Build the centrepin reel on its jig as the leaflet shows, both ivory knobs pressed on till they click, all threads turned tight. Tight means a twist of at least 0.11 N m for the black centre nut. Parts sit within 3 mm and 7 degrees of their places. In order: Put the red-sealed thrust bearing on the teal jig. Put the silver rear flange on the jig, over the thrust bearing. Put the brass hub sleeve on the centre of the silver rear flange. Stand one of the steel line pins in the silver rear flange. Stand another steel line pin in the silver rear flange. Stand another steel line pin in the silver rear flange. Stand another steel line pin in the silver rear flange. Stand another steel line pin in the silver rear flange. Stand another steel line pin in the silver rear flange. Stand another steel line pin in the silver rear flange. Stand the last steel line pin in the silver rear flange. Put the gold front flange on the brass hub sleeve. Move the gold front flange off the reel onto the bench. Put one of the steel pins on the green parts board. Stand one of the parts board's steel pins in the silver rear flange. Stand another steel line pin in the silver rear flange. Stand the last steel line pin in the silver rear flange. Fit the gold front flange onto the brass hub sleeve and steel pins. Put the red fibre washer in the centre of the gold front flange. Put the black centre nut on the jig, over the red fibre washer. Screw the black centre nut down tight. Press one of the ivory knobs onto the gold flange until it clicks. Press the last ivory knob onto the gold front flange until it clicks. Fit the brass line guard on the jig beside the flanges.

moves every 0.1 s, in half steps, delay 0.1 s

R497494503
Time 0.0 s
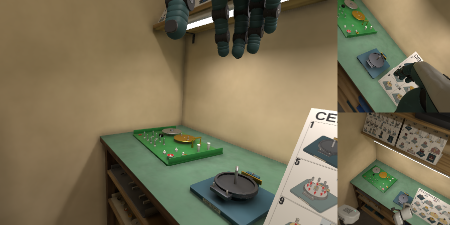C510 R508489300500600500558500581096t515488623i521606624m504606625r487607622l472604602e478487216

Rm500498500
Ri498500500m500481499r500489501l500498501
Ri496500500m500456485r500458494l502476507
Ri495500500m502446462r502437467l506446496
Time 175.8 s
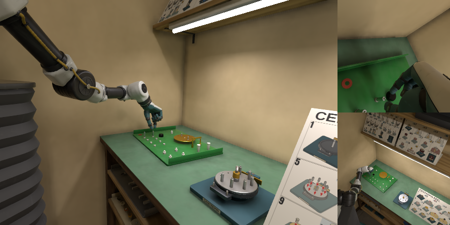C510 R481563490517598491545500590007t515531624i515562625m506543574r490540566l478539559e424506403

hold
R497496496
hold
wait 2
R498502500
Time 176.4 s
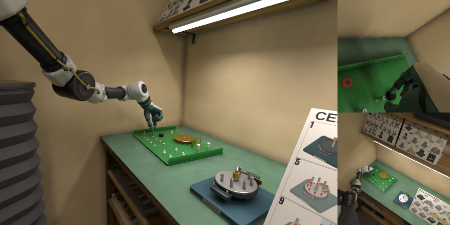C510 R481563490517598491545500589007t515531624i515562625m506543574r490540566l478539559e423507403

R498508500
R498518498
R496524499
R496522499
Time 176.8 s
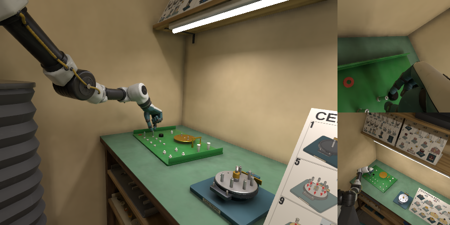C510 R481567490517598491545500589007t515531624i515562625m506543574r490540566l478539559e424506403

R498516498
R498506498
hold
hold
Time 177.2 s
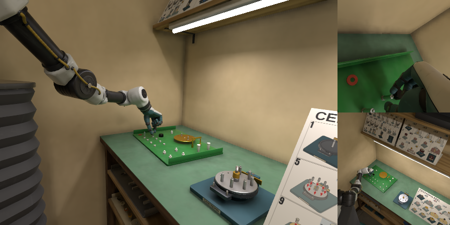C510 R481569490517598491545500589007t515531624i515562625m506543574r490540566l478539559e424506404

Rt501504500i501495500
hold
Rt500504500i500495500
Rt500503500i500495500
Rt500503500i501495500
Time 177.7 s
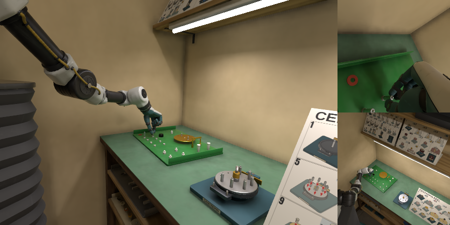C510 R481569490517598491545500589000t515535624i516557626m506544574r490540566l478539559e424506404

Rt500500501i500499500
R498498498t501504499i501495498m500500499r500500499
Rt501507497i501493497m500500497r500500497l501500497
hold
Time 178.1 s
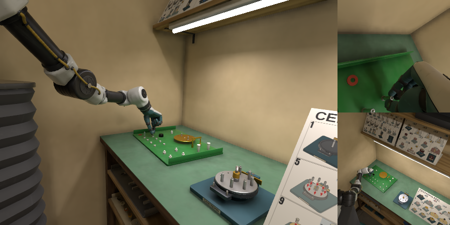C510 R480569490517598491545500589000t515536624i516555625m506544573r490540565l479539558e424506404

Rt500508498i501492498m500500497r500500497
Rm500500497r500500497l500500498
Rm500500497l500500498
Rm500500497r500500497l500501498
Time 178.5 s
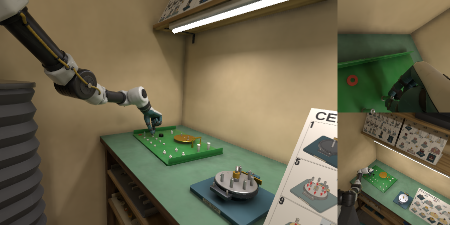C510 R481569490518598491545500589000t515537624i516555626m506544569r490540561l479539555e424506404

hold
R498490498m500500497r500501498l500501498
R498478498
R506466483500502500500
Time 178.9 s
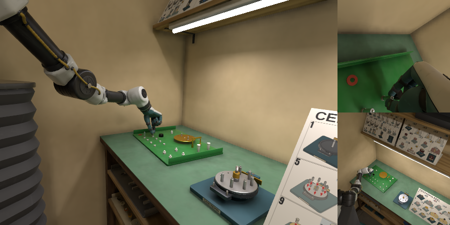C510 R481568490518598491545500590000t515537624i516555626m507544566r490541559l478541553e424506403

R522458456500508500500t501507498m500501499r500501499
R542462425500516500500
R555470405500520500500
R561482394500522500500
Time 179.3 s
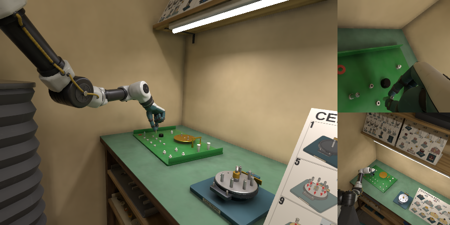C510 R488562478517598490552500585000t515537624i516555626m507545565r490542558l478541552e425514394

R563486392500522500500
R563486392500522502500
R561486394500522502500
R561486392500522500500
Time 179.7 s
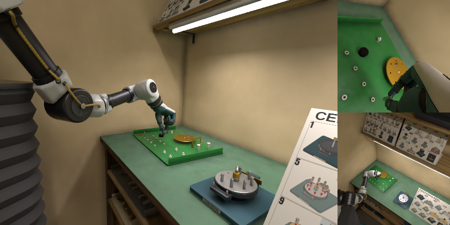C510 R500560456514598489564500577000t515537624i516555626m507545565r490542558l478541552e431521380

R561488392498522500500
R563486392498522500500
R563486392498522500500
R563486392500522500500
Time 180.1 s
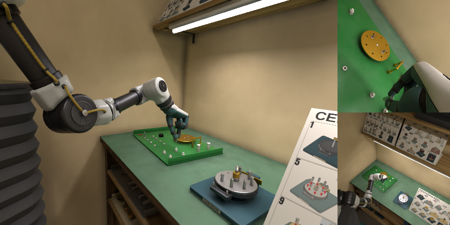C510 R513558435512598486575500566000t515537624i516555626m507545565r490542558l478541552e440524364

R561486392500524500500
R561486392500524500500
R561488392498522498500
R561488394498522498500
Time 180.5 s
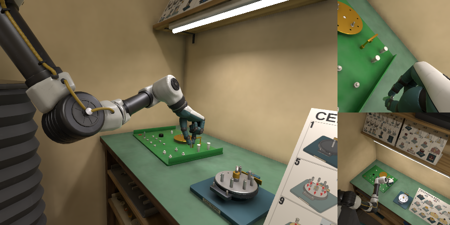C510 R525556414510598485584500554000t515537624i516555626m507545565r490542558l478541552e451520345

R561486394498522500500
R563486394498522500500
R563488392498522498500
R556492401498520498500
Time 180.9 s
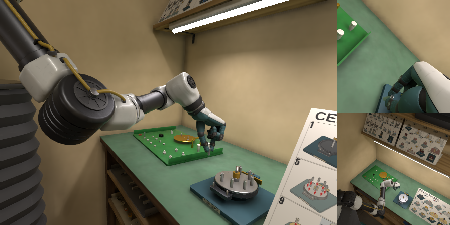C510 R537554393508598482591500541000t515537624i516555626m507545565r490542558l478541552e461510328

R550498412500518498500
R535506438500514500500
R517516467
R505516491
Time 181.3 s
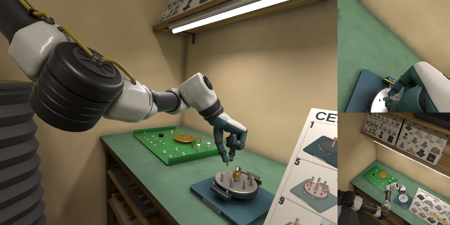C510 R545556380506598482595500532000t515537624i516555626m507545565r490542558l478541552e466503319

R498512500
R500504500
hold
R498498500
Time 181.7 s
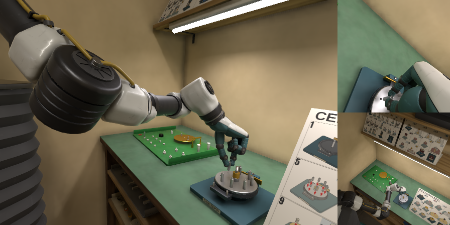C510 R545558380506598481595500532000t515537624i516555626m507545565r490542558l478541552e465504320

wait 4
R498496502
hold
R498496502
hold
hold
R498498500
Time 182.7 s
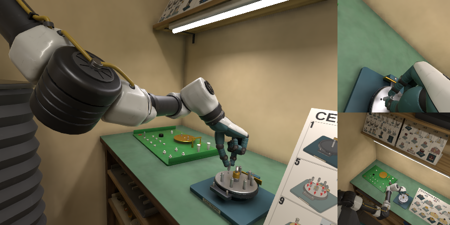C510 R545558380506598481595500532000t515537624i516555626m507545565r490542558l478541552e465504320

R498500502
hold
R498502502
R498504500
R498508500
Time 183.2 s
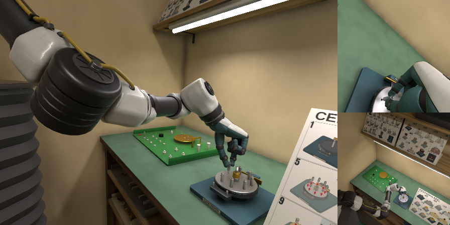C510 R545559380506598482595500532000t515537624i516555626m507545565r490542558l478541552e464505321

R498508500
R498508500
R498504500
hold
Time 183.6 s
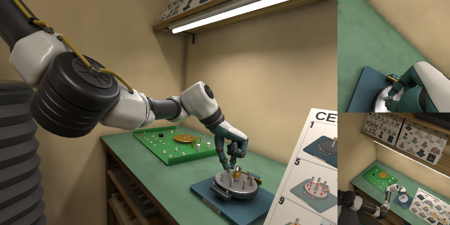C510 R545561380506598481595500532000t515537624i516555626m507545565r490542558l478541552e464506322

R498496500
hold
hold
hold
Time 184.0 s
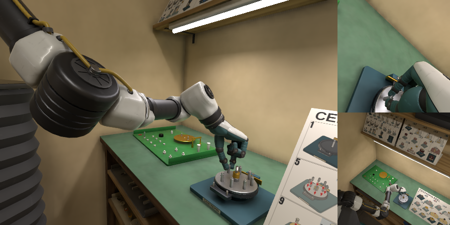C510 R545561380506598481595500532000t515537624i516555626m507545565r490542558l478541552e464506322

hold
hold
Rt501504499i501495499
Rt500501500i500499500
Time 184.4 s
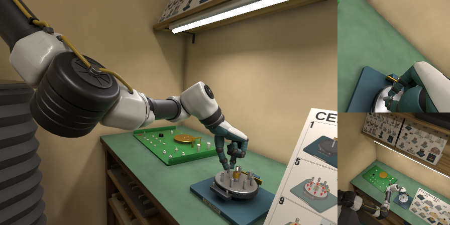C510 R545561380506598481595500532000t515537624i516555626m507545565r490542558l478541552e464506322

Rt500498500i500502500
Rt500496500i500504500
Rt500494499i499507499m500500501r500500501l500500501
Rt500496500m500498504r500499504l500499504
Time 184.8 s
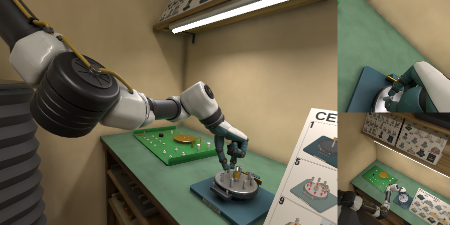C510 R545561380506598481595500532003t515533625i516558626m507545565r490542558l478541552e464506322

Rt500499500i499503500m500499503r500499504
Rm500500502r500500504l500500503
Rm500500502r500500503l500500502
hold
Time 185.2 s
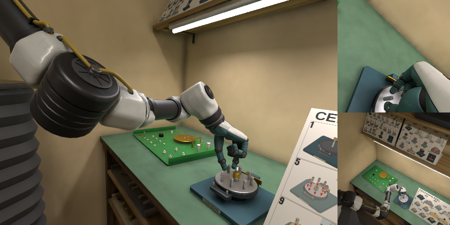C510 R545561380506598481595500532007t515531624i515563626m507544568r490541563l478540557e464506322

Rm500500502r500500502l501500502
Rm500500502r500500502
Rm500500502
Rm499500502r500499501l500499501
R496488503m499500502
R493476507500498500500i500501499m500500502
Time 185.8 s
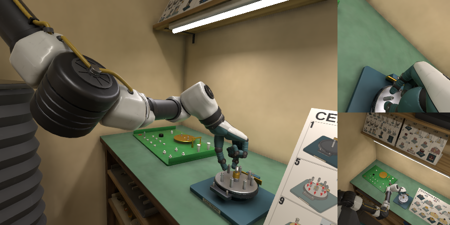C510 R545560380506598481595500532007t515531624i515562626m506543572r490540566l479539560e464506322

R476470530500492500500m500500502
R456472557500484500500
R438482584502476502500
R427490598502472502500
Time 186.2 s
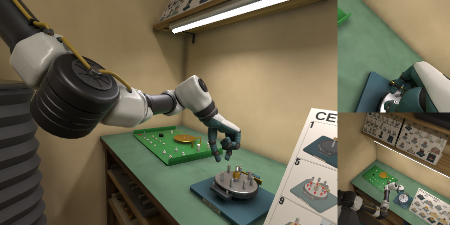C510 R538556390508598483591500541007t515531624i515563625m506543574r490540566l478539560e462508324

R424498602502470502500
R426500602502472500500
R426500602500472500500
R424500602500470500500
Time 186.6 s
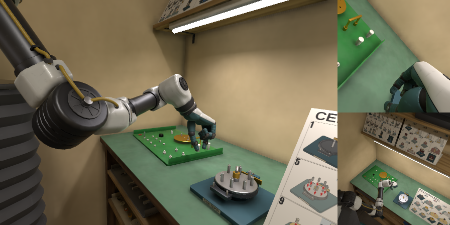C510 R524556410510598485582500558007t515531624i515563625m506543574r490540566l478539560e452519338

R424500600500470502500
R424500600502470502500
R424500600502470500500
R425500598502470500500
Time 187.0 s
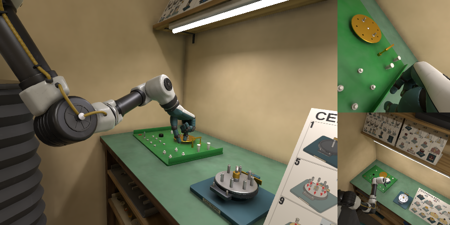C510 R510557429513598488568500573007t515531624i515563625m506543574r490540566l478539560e441525354

R425500598500472500500
R426500600500472500500
R424500600500472500500
R425500598502470498500
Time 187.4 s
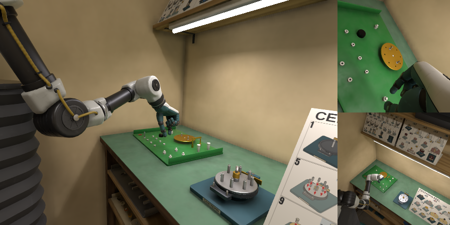C510 R496557449515598490553500585007t515531624i515563625m506543574r490540566l478539560e430525370

R425500598502470498500
R424500600500470498500
R423500598500472498500
R425500598500472498500
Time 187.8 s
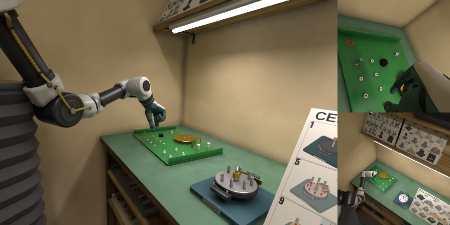C510 R481558469518598493535500594007t515531624i515563625m506543574r490540566l478539560e421521385

R434504587500474498500
R442508573500478498500
R462516544500486500500t500499500
R481520521
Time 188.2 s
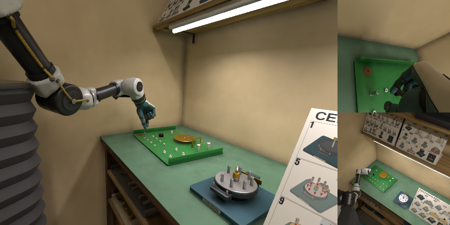C510 R470560483520598495521501598007t515531624i515563625m506543574r490540566l478539560e416516394

R495518505502498500500
R498510500
hold
hold
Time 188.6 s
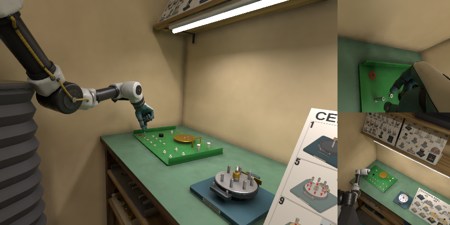C510 R470563484520598496520500598008t515530624i515563625m506543574r490540566l478539560e417516394

R498498498
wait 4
R498496498
hold
hold
R498502498
R498510498
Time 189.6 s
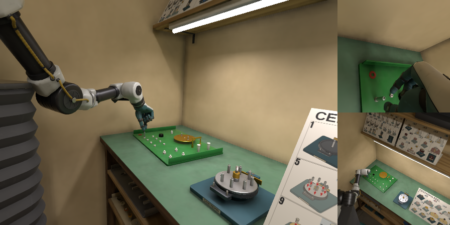C510 R470563484520598496520500598008t515530624i515563625m506543574r490540566l478539560e417516394

R498520498
R498526498
R498522498
R498516498
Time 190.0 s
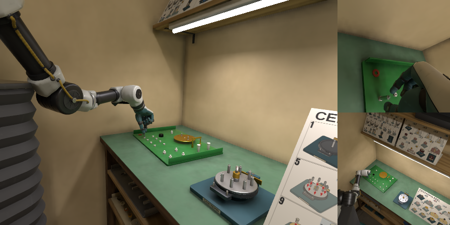C510 R470568484520598496520500598008t515530624i515563625m506543574r490540566l478539560e417516394

R498506498
hold
R496498501
Rt500505500i500497501
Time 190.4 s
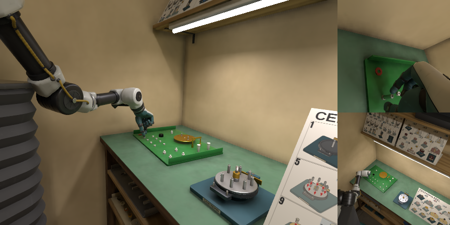C510 R470570484520598496520500598008t515530624i515563625m506543574r490540566l478539560e417516394

hold
Rt500505500i501495500
Rt500505500i501493500
R498496498t500504500i501494500
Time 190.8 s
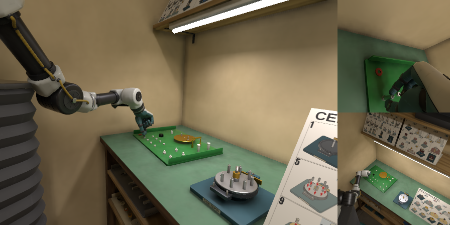C510 R470570484520598496520500598000t515536625i516558626m506543574r490540566l478539560e417516394

Ri500495500
Rt500504498i500494497m500500499r500500499
Rt500507497i501491496m500500497r500500497l501500497
Rt501508497
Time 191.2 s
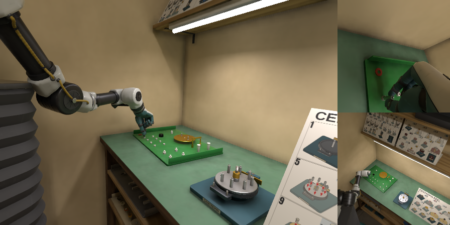C510 R470570484520598496520500598000t515536624i516555626m506543573r490540565l479539559e417516394

Rt501510498i501492498m500500497r500500497
Rt501509498m500500497r500500497l501500497
Rm500500497r500500497
hold
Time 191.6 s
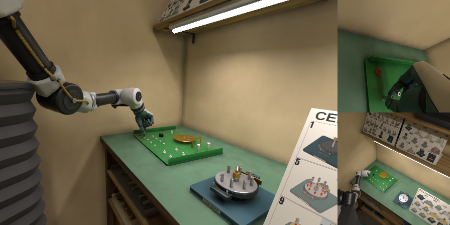C510 R470570484520598496520500598000t515538625i516556626m506544569r490540561l479539555e417516394

Ri502490497m500500497r500501498l500501498
R498490498
R498478498
R506466485500506500500m500501498r499501499l500501499
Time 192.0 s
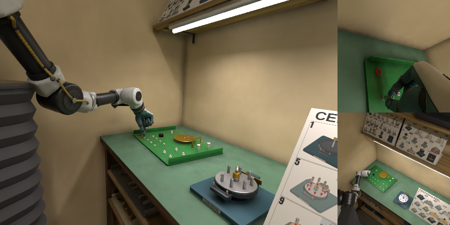C510 R470568484520598496520500598000t515538625i517556626m506544566r491541559l479540553e417516394

R521460463500516502500
R539464436503526504500
R552472415503534504500r500501499
R561482404503540504500
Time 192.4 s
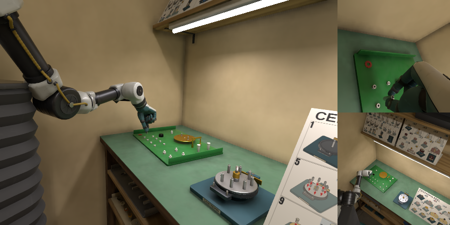C510 R477562473517598495534499594000t515538625i517556626m506545565r490541558l479541553e418521386

R560486402503540504500
R561488404500540502500
R559488404500540502500
R559488404500542502500
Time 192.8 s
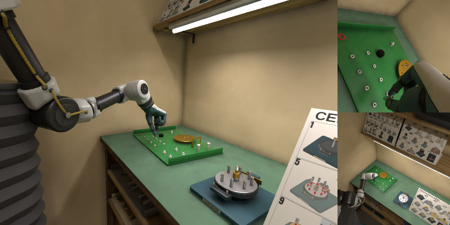C510 R489560454513599492558499581000t515538625i517556626m506545565r490542558l479541552e423526374

R560488402500542502500
R560488402498542502500
R560488402498540502500
R560488402498540500500
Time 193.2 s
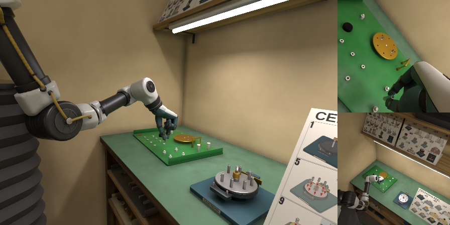C510 R501559435509599489579500562000t515538625i517556626m506545565r490542558l479541552e431527362

R559488404498540500500
R559488404498542500500
R561488404498542500500t503508498
R561486404496540501500
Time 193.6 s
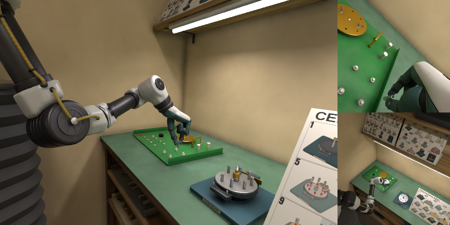C510 R513557416505599487593500538000t515538625i517556626m506545565r490542558l479541552e442525349

R561488404496540501500
R559488404496540499500
R560488402496542499500
R559488404496540499500
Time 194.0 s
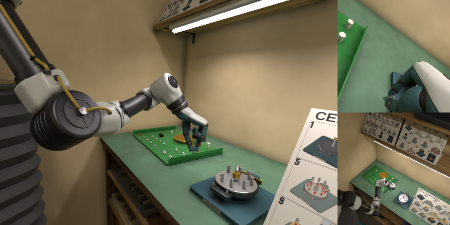C510 R525555397501599484599501511000t516537625i517555626m506545565r490542558l479541552e452519337

R561488406494540499500
R554494413494538499500
R547500424496532499500
R534508444496524499500
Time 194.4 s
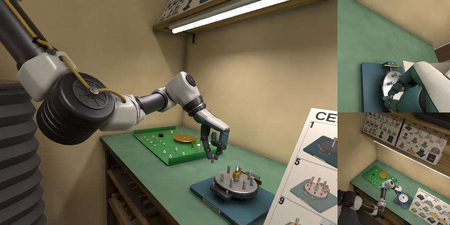C510 R536555380497598482599501486000t516537625i517555626m506545565r490542558l479541552e461511329

R518514471
R503516492
R498512500
hold
